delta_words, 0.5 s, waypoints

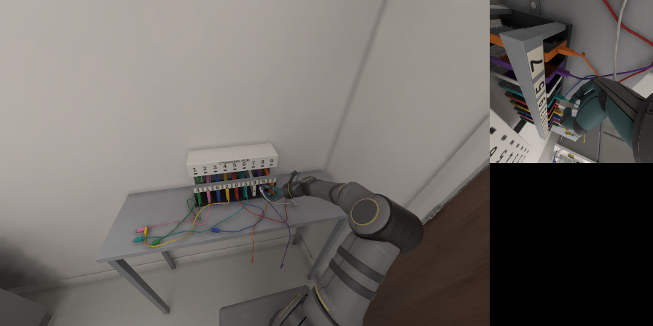R 69 536 525, -93 -6 35, -9 99 -7, 3, tips 15 28 90, 15 49 92, 6 37 53. Base. Camera 1503, 0 59 81, 100 0 0

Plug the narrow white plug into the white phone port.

R left 18 down 47 near 1 tipnear 1 cw 1 tipleft 1 close 3t501508497i502492496m500500500 B500500500
